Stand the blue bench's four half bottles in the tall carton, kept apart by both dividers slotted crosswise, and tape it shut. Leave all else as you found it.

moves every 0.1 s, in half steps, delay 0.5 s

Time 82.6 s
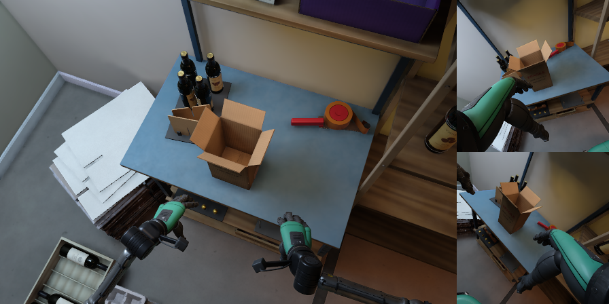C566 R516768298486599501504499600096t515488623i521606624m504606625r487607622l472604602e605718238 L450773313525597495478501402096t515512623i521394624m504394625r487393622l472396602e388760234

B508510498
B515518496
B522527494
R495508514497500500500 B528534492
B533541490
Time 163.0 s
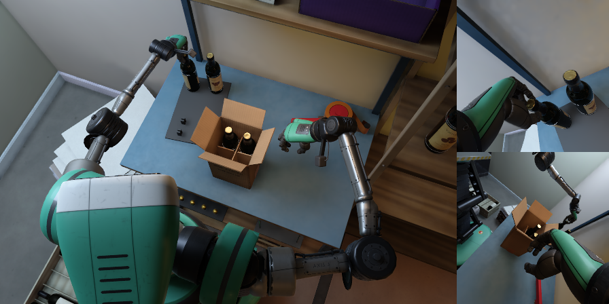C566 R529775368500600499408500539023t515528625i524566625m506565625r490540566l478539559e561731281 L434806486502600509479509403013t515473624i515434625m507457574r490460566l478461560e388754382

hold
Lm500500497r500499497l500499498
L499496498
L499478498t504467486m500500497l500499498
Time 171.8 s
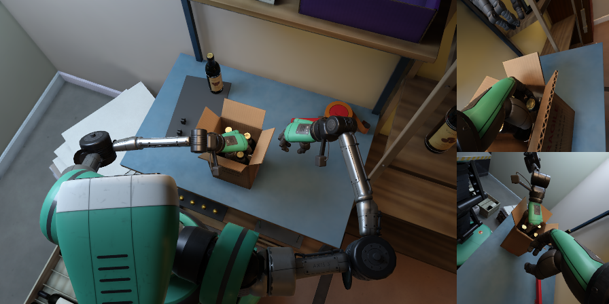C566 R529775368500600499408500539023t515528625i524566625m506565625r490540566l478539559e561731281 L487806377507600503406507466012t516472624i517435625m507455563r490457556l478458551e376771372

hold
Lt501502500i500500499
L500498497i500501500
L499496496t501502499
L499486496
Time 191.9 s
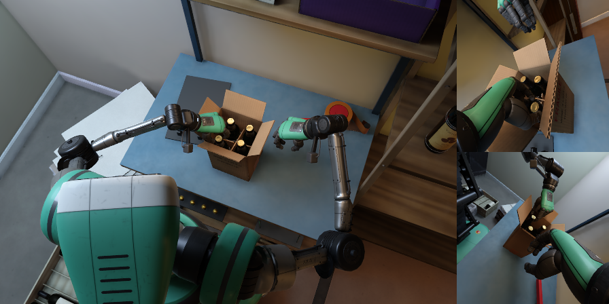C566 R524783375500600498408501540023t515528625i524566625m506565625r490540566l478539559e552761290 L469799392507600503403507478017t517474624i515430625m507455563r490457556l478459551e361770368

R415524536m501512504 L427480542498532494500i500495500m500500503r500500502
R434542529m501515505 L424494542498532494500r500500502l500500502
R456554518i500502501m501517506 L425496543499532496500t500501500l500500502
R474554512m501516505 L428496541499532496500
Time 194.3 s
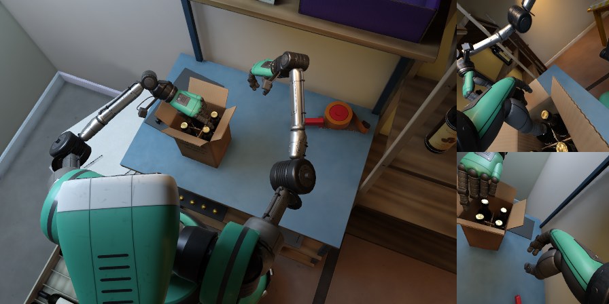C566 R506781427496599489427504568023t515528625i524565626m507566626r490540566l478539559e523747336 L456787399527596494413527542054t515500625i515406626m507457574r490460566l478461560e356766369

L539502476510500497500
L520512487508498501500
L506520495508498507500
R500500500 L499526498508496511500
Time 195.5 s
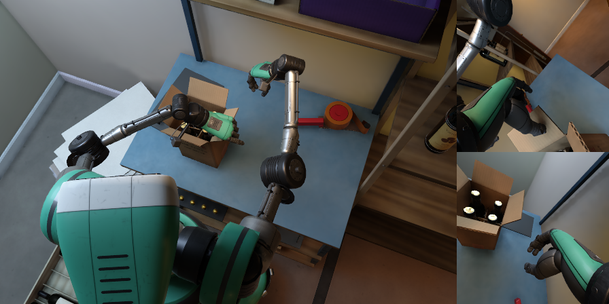C566 R505789431496599489428505570023t515528625i524565626m507566626r490540566l478539559e517745339 L478791387522596519411512544054t514500624i515406626m507457574r490460566l478461560e369770372

L497518502t507502500
L495514504t508501500
Lt509500500
Lt509498501
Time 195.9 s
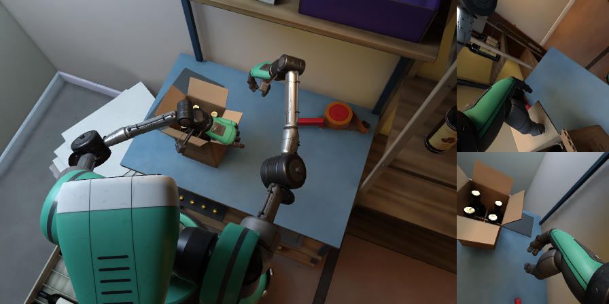C566 R505789431496599489428505570023t515528625i524565626m507566626r490540566l478539559e517745339 L478796386514596525409502542053t511500624i515406626m507457574r490460566l478461560e371770372

L497512502498500497500t509498501
Lt510497501
R500500503 L498514501t510496501
Lt510495501
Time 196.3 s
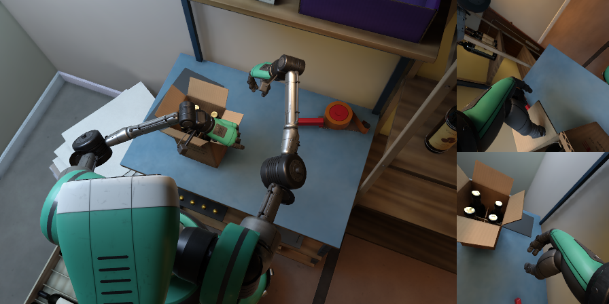C566 R505789430496599489428505570023t515528625i524565626m507566626r490540566l478539559e517746339 L478797386512596527409499542057t511504623i515406626m507457574r490460566l478461560e372770372

Lt510495501
Lt511494501
Lt511494502
R508492497 L497500500t511493502
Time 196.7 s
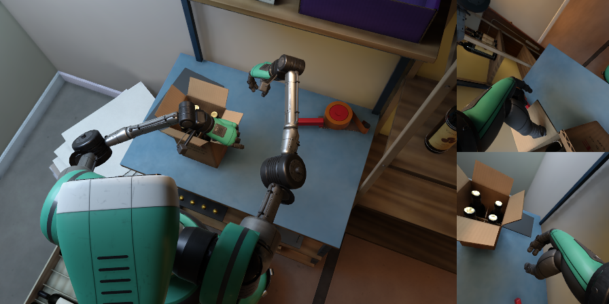C566 R505789431496599489428505570023t515528625i524565626m507566626r490540566l478539559e517745339 L478797387512595527409499542058t513504624i515406626m507457574r490460566l478461560e371770373

R517476490 L499478498
R531458475500498500500 L499444498t511493501
R544444455500496500500 L499410496496498498500
R548446434503492500500 L488400507493492498500t499498500
R546462418504484499500e570526440 L466416521486484495500t492503499
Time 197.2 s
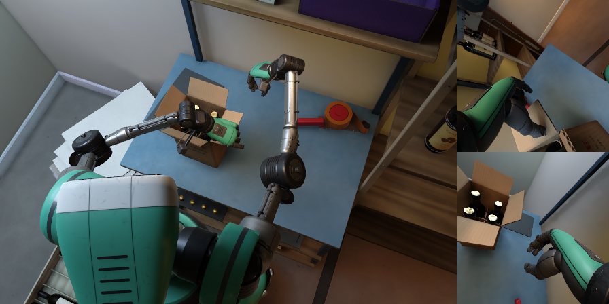C566 R505789431496599489428505570023t515528625i524565626m507566626r490540566l478539559e517745339 L478797387512595527409499542057t513503624i515406626m507457574r490460566l478461560e372770373

R542480406504478499500 L445444536481478492500t491504499e447480499
R537492403504476499500 L432470543477474489500
R533496401504476499500 L431486544476470491500
R535496399504476499500 L432494543476470491500t499501500
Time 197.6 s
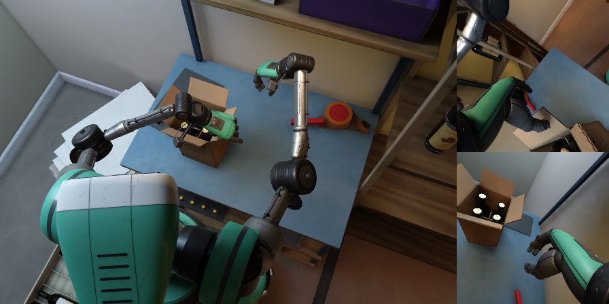C566 R512780425497599489427505568023t515528625i524565626m507566626r490540566l478539559e524747335 L477784387512596525409501542050t525496625i515406626m507457574r490460566l478461560e373766375

R536496401504476499500 L434494542476472491500
R537498405503476500500 L434494542476472491500
R530498420503478500500 L435494543475470493500
R521498442503484500500 L433494544475470493500
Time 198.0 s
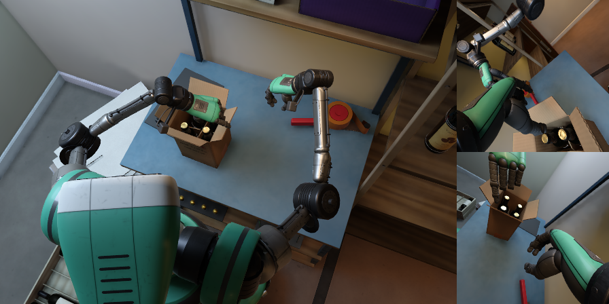C566 R520776406499600494418503557023t515528625i524565626m507566626r490540566l478539559e538753321 L466774394515598514404511525053t516500624i515406626m507457574r490460566l478461560e364762375

R511500464500490500500 L432494543476472491500
R504500485498496501500 L432494543476472491500
L432494543476470491500
L432494543477470492500
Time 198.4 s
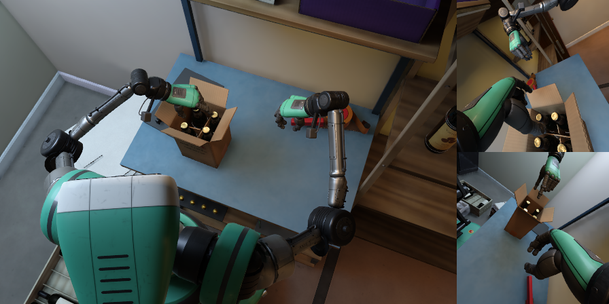C566 R528775386501600498410502543023t515528625i524565626m507566626r490540566l478539559e547758306 L452772402520598500402520502054t515501624i515406626m507457574r490460566l478461560e351761370

L434500542477472492500
R502500499 L437506539476472491500
L442516536476470491500
L447526532477470492500
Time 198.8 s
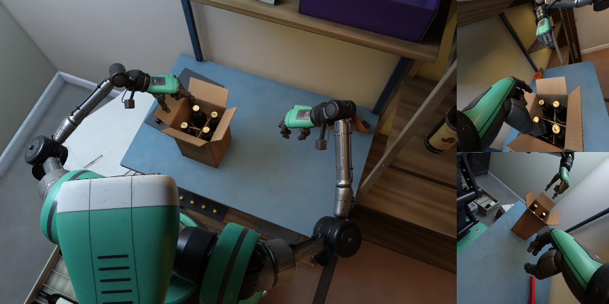C566 R530775380500600499407501537023t515528625i524565626m507566626r490540566l478539559e550758299 L438771411528595488406525477054t515501624i515406626m507457574r490460566l478461560e341759364

L453536527476472491500
L459546523476472491500
L464552522476472491500e483496478
L464554522477470492500e486498481
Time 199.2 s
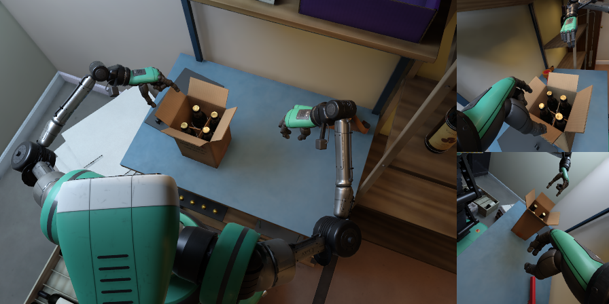C566 R530775379500600498407501537023t515528625i524565626m507566626r490540566l478539559e550758299 L425771419538590478415525453054t515501624i515406626m507457574r490460566l478461560e334756359

L464556519475470493500e488502481
L464558519476472491500
L464554519477472492500
L466552518477472492500
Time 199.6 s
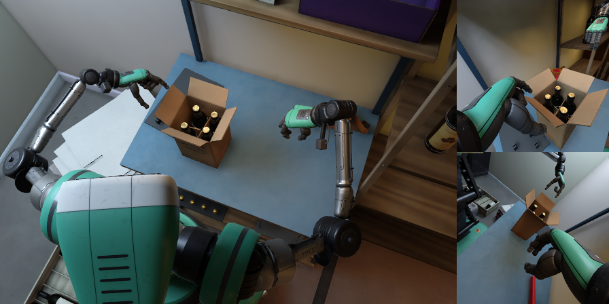C566 R530775379500600498407501537023t515528625i524565626m507566626r490540566l478539559e550758299 L416779424549582472428520433054t515501624i515406626m507457574r490460566l478461560e329755353

L472544516481476494500
L478534511485482494500
R500500500 L488522507492490496500
L494510502497496500500
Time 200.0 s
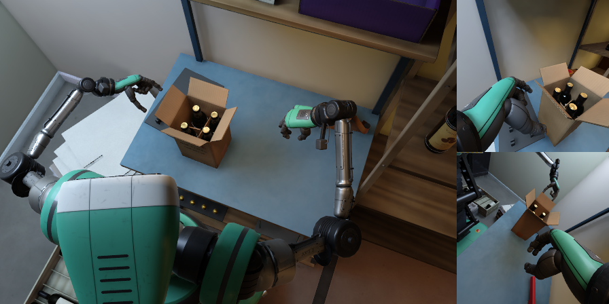C566 R530775379500600498407501537023t515528625i524565626m507566626r490540566l478539559e550758299 L409791428561574470445511417054t515501624i515406626m507457574r490460566l478461560e327756349

hold
hold
L500498500500500500500
hold
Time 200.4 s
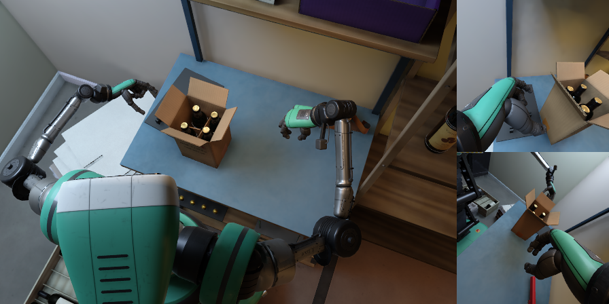C566 R530775380500600498407501537023t515528625i524565626m507566626r490540566l478539559e550758299 L404799431569566471459502409054t515501624i515406626m507457574r490460566l478461560e327758347

hold
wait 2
R500500497
hold
hold
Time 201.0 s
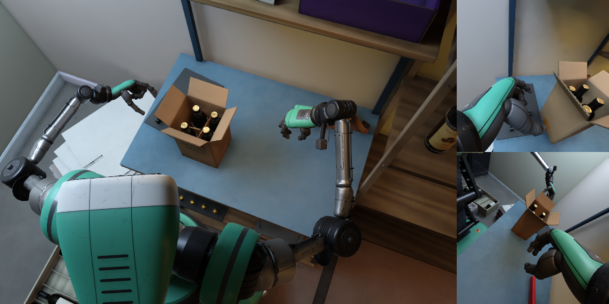C566 R530775380500600498407501537023t515528625i524565626m507566626r490540566l478539559e550758299 L403800431569566471460501408054t515501624i515406626m507457574r490460566l478461560e327759347

hold
L504522499
L508548497
L514576495
L516592495
L520602493e537548500
L523602491498500501500
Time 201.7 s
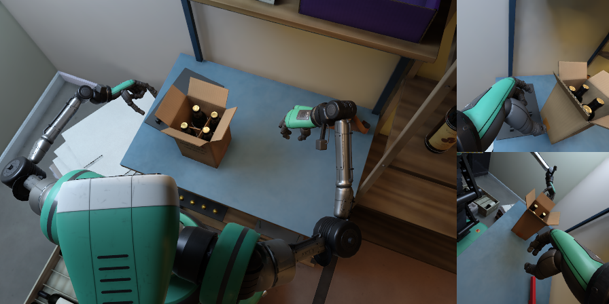C566 R530775379500600498407501537023t515528625i524565626m507566626r490540566l478539559e550758298 L403800431569566471460501408054t515501624i515406626m507457574r490460566l478461560e327759347

L536596485
L553588478
L567572473
L572556469
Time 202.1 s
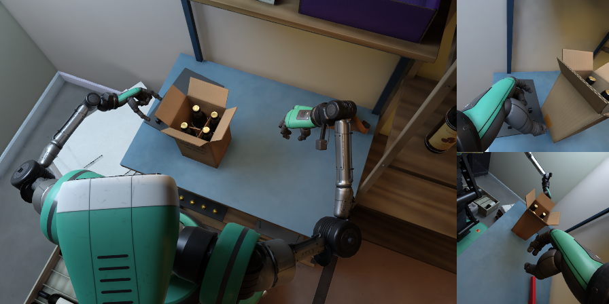C566 R530775379500600498407501537023t515528625i524565626m507566626r490540566l478539559e550758298 L406814431569566471460501408054t515501624i515406626m507457574r490460566l478461560e332767346

L564536472
R500498500 L552520476500498500500
L543510481
L540506483500498500500
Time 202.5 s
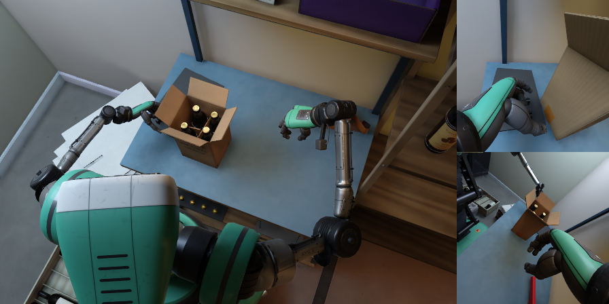C566 R530775379500600498407501537023t515528625i524565626m507566626r490540566l478539559e550758298 L414834428569566470460500409054t515501624i515406626m507457574r490460566l478461560e341777346

L543502481e502500503
L546500478t502496500i501502500e501500504
L546500478500498500500t502492501i501507501m500500498r500500498l501500498
L546500478t502487501i502512501m500500497r500500497
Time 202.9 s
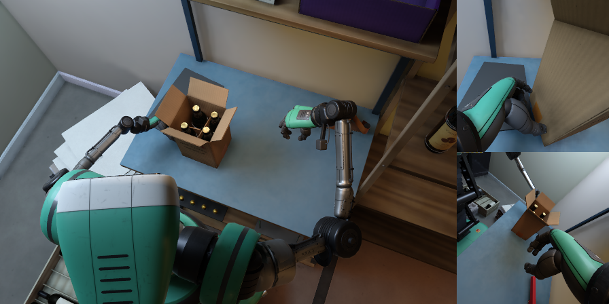C566 R530775379500600498407501537023t515528625i524565626m507566626r490540566l478539559e550758298 L427842422569566470460500408054t515501624i515406626m507457574r490460566l478461560e347782345

L546500478t502492501i501509501m500500497r500500497l501500497
L544500479t501498500i501503500m500500497r500500497
L544498479500500500500t501503500i501498500m500500497r500500497l500500498
L544498479498498501500t501504500i501497500m500500497l500500498
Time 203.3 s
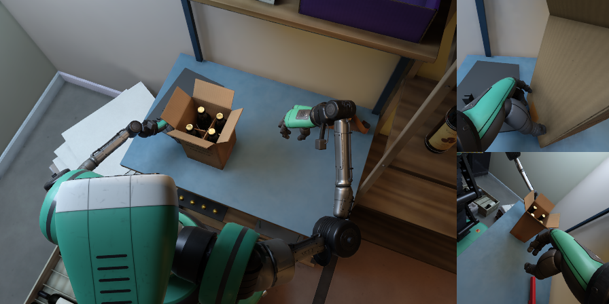C566 R530775379500600498407501537023t515528625i524565626m507566626r490540566l478539559e550758299 L435843419569566471461500408055t513501624i514405625m507457574r490460566l478461560e348782345

L546500478t501505500i500496500r500499499l500499499
L544500479i501496500m500499500
L541500482t502504500m500500502r500499501l500500501
L535498487500498500500i501497500m500500503r500500502l500501502
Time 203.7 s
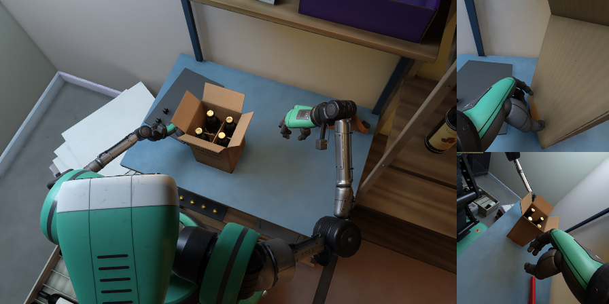C566 R530775379500600498407501537023t515528625i524565626m507566626r490540566l478539559e550758299 L444843415569566472462501408042t514492625i515413626m507457571r490460563l479461557e350784345

L508496501502500503500
L479494518503502508500t502498500i500502500
L450492540504504512500t501493500i500508500m500500498r499500499l500499499
L434490552506506515500t501487500i501513500m500500497r500500497l501499498
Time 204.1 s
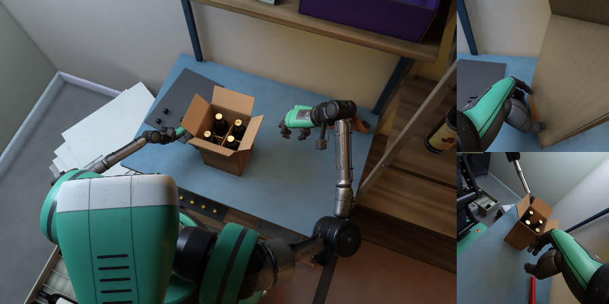C566 R530775379500600498407501537023t515528625i524565626m507566626r490540566l478539559e550758299 L452843411569566472463500407048t513496625i514410626m507456568r490459561l479460555e352784346

L426488558508506517500t500505499i500494499m500500504r500500502l500500502
L425490560509508518500r500501503l500500502
L429494565510508520500l500500502
L434500569511508522500r500500502l500500502
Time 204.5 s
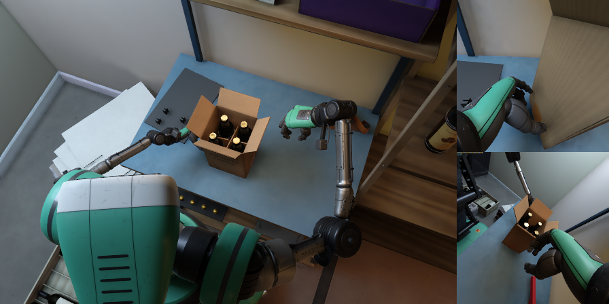C566 R530775379500600498407501537023t515528625i524565626m507566626r490540566l478539559e550758299 L454843411567569473462500407051t515498625i515408626m507456571r490459563l479461557e353784348

L439506573512508523500
L445510573512508523500
L449512573512508523500r500500501
L456510568511506522500
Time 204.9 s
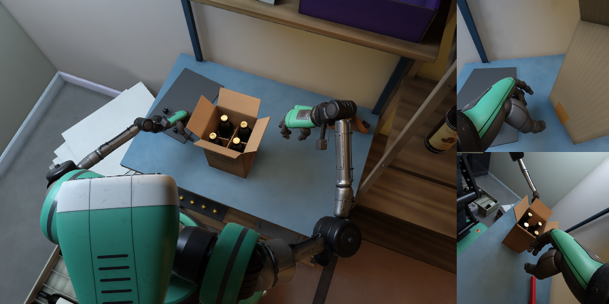C566 R530775379500600498407501537023t515528625i524565626m507566626r490540566l478539559e550758299 L439841423558577474458500409049t515497625i515409626m507457573r490460564l478460557e349779352

L467508552509504516500
L478506534507504512500
L489504518505502506500
hold
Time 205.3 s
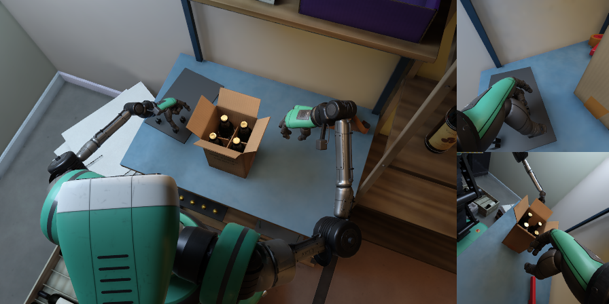C566 R530775379500600498407501537023t515528625i524565626m507566626r490540566l478539559e550758299 L426843438543587477453500412054t515500624i515406625m507456574r490460565l478460559e352776358

hold
hold
hold
L500518500
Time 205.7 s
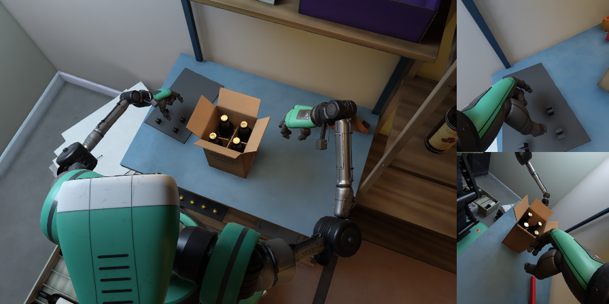C566 R530775379500600498407501537023t515528625i524565626m507566626r490540566l478539559e550758299 L418845449531593481449500414054t515500624i515406625m507456574r490460566l478460559e359774364

L500538500
L500548500
L500548500
L500540500
L500528500
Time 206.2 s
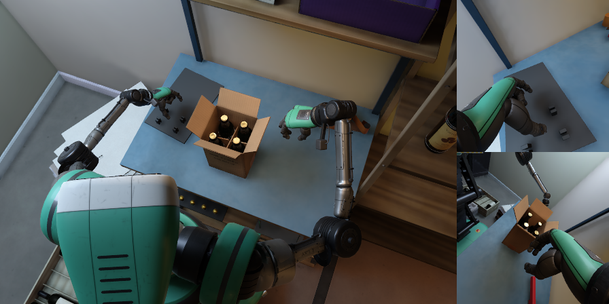C566 R530775379500600498407501537023t515528625i524565626m507566626r490540566l478539559e550758299 L417845450530594482449500414054t515500624i515406625m507456574r490460566l478460559e359774365

L500520500
L500518500
L500512500
hold
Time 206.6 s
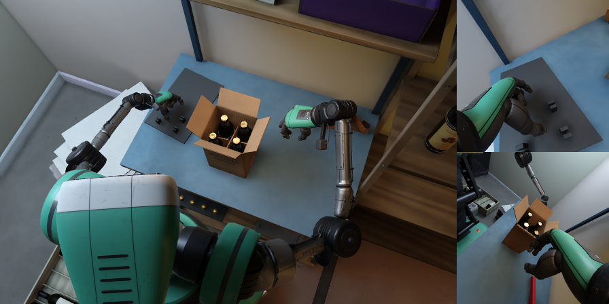C566 R530775379500600498407501537023t515528625i524565626m507566626r490540566l478539559e550758299 L417854450530594482449500414054t515500624i515406625m507456574r490460566l478460559e366776366

hold
hold
L505508494500496500500t498498501
L514508489500494500500
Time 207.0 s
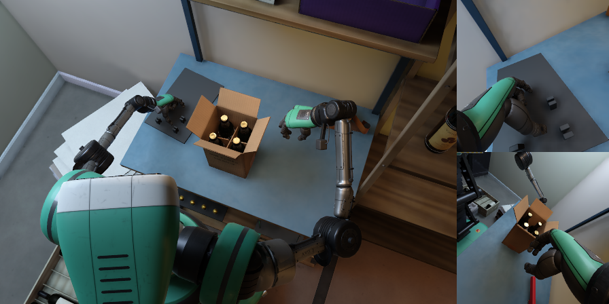C566 R530775379500600498407501537023t515528625i524565626m507566626r490540566l478539559e550758299 L417859450530594482449500414055t516502624i515406625m507456574r490460566l478460559e371777367

L525508484500490500500
L530510480500486500500t500497501e475508483
L532510479500484500500t501496501
L534510479500484500500t502495501
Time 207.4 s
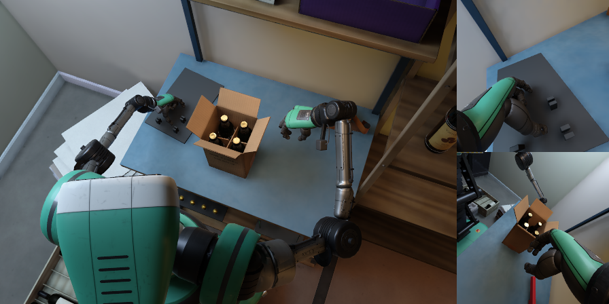C566 R530775379500600498407501537023t515528625i524565626m507566626r490540566l478539559e550758299 L418859451530594482449500414056t516502624i515406625m507456574r490460566l478460559e372776367

L536510478502484499500i500504501
L536510478500484497500t502491501i500510501m500500498r500500498l501500498
L534510479499484498500t502486501i500515501m500500497r500500497
L534512479500484500500t502484501i501516500m500500497r500500497l501500497
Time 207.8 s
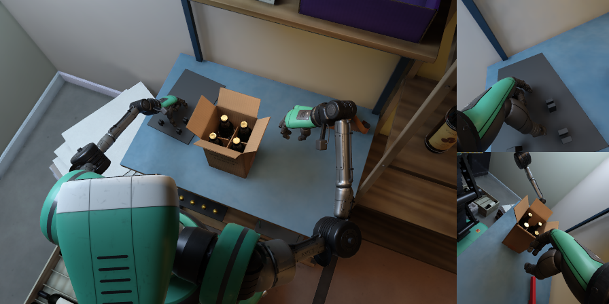C566 R530775379500600498407501537023t515528625i524565626m507566626r490540566l478539559e550758299 L422859448531594485456500410057t513503624i515406625m507456574r490460566l478460559e368778365

L533512478500486500500t501489500i501508500m500500497r500500497
L527514480500488500500t501496500i500499500m500500497r500500497l500500498
L518514487500492500500t500503499i499492499m500500503r500500502l500501502
Lt500511499i499485499r500499504
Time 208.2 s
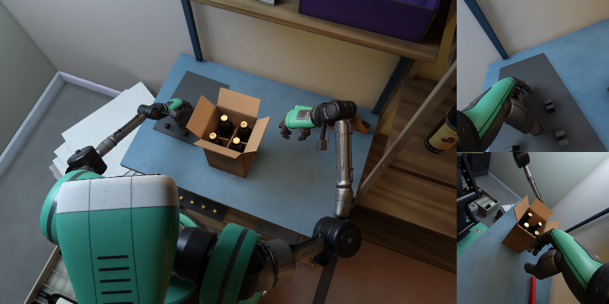C566 R530775379500600498407501537023t515528625i524565626m507566626r490540566l478539559e550758299 L429858446533594488467500406052t514500625i515409626m507456573r490460565l479460558e365778363

Lt500515499i499484499
Lt500514499i500485499r500500502l500500502
Lt499510499
L504510495500498500500i500499500
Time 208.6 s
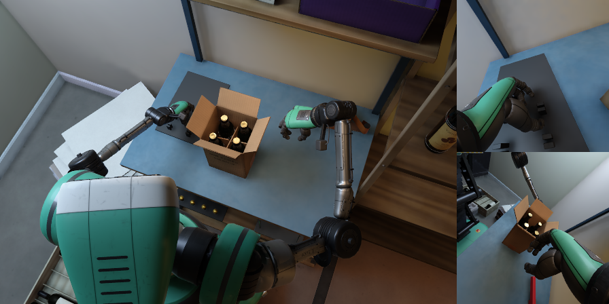C566 R530775379500600498407501537023t515528625i524565626m507566626r490540566l478539559e550758299 L435858443534594491475500403037t515489625i516419626m507456570r490460561l479460556e366781361

L508508491500494500500i500503500
L513508488500492500500t498502499i500505500
L516508488500490500500t499500500i500505501
L516508488500490500500t499497500i500506501
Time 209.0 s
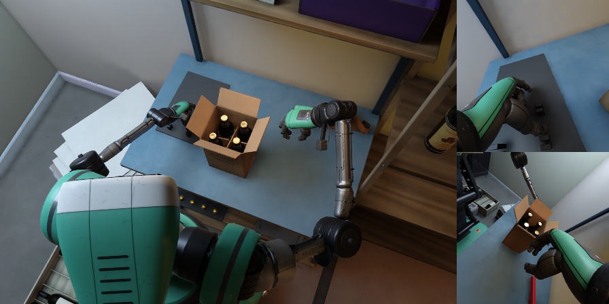C566 R530775379500600498407501537023t515528625i524565626m507566626r490540566l478539559e550758299 L436859443534594492476500403059t517502624i515401625m507456574r490460566l479461559e366781360

L517508490498492501500t500495500i500506501
L517510490498492501500t500494501i500506501
L516510491500492500500t501494501
L508496491498496501500t501495501i501505501
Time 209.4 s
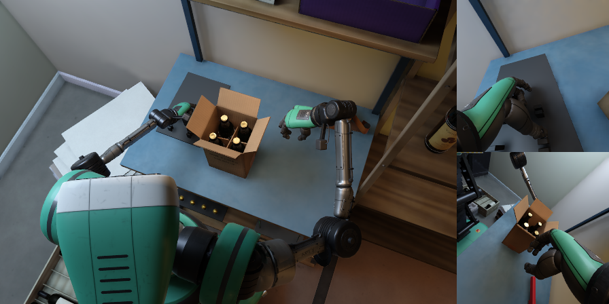C566 R530775379500600498407501537023t515528625i524565626m507566626r490540566l478539559e550758299 L437859442535594493480500402064t515508623i515402624m507456574r490460566l479461560e367782359

L499474496500504503500t502494501
L491440502502514503500t501497501
L481412502504522505500t501500500i500498500
L477408492505528504500t500501500
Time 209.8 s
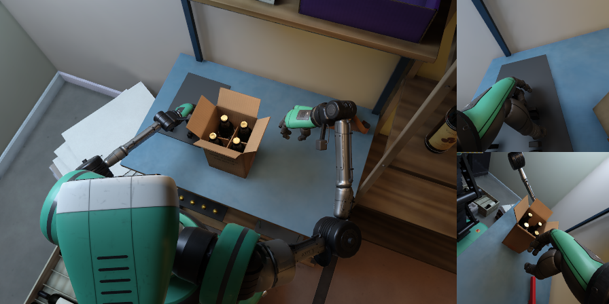C566 R530775379500600498407501537023t515528625i524565626m507566626r490540566l478539559e550758299 L441858441535594496486500401059t514505623i515405625m507456574r490460566l479461560e369785357

L476420481508534504500i500497500e431456511
L475436473511536504500e435454506
L476446471511536504500
L477450469511536502500
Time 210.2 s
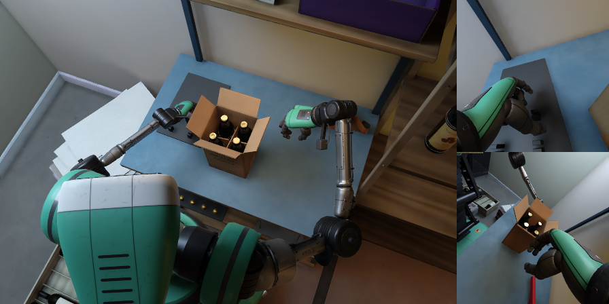C566 R530775379500600498407501537023t515528625i524565626m507566626r490540566l478539559e550758299 L440851440532594495481501402052t515499625i515409626m507456574r491460566l479461560e366784357

L478454467511536502500
L476454468511536502500
L476454468511538504500
L477454469512538503500
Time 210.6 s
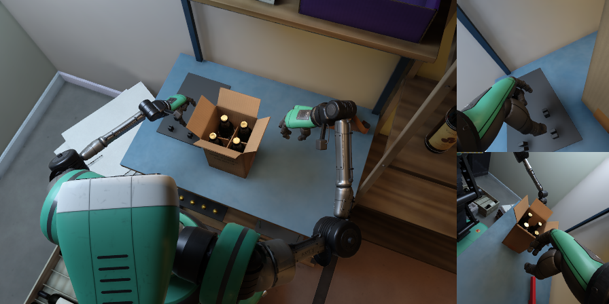C566 R530775379500600498407501537023t515528625i524565626m507566626r490540566l478539559e550758299 L434835436527596494459506409054t515500624i515405626m507456574r491460566l479461560e352775359

L480454470511536502500
L477454469511536502500
L477452469510536503500
R496510501502500503500 L476452468511536504500
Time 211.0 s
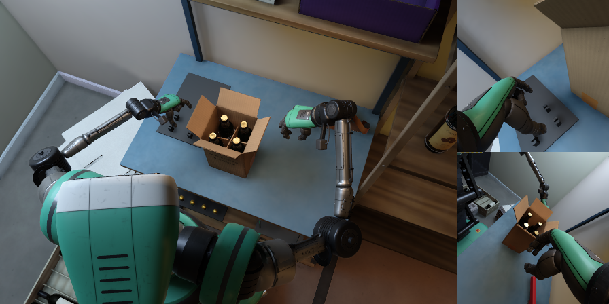C566 R530775379500600498407501537023t515528625i524565626m507566626r490540566l478539559e550758299 L429826430524597496437512423054t515500624i515405626m507456574r491460566l479461560e341767358

R490524503506500511500 L477452469512536503500
R483542508507500520500 L480456470511536502500
R477554509509500526500 L485460474508536501500
R476562511510500527500 L492466479506536498500
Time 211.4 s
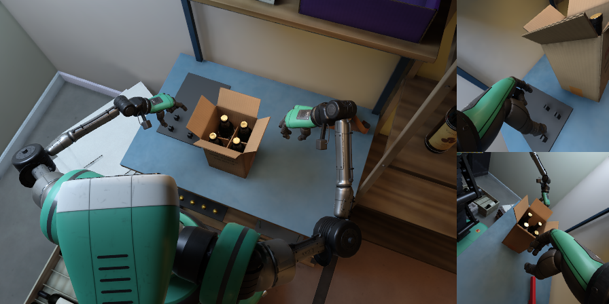C566 R530775379500600498407501537023t515528625i524565626m507566626r490540566l478539559e550758299 L425816424521598499419517444054t515500624i515405626m507456574r491460566l479461560e334758356

R476564511512502526500 L498472484505534496500
R472554513511502524500 L504478489502532496500
R470540513508500521500 L512484493501532494500
R465516513505500514500 L515486496501532494500
